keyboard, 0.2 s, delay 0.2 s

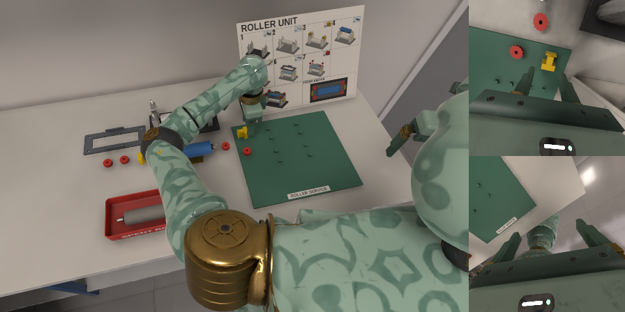R 426 517 325, 0 100 0, 99 0 -16, 110. L 47 661 525, 1 100 -1, -21 1 98, 48. Base. Camera 1584, 0 85 53, 100 0 0

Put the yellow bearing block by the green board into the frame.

L> f15 x2
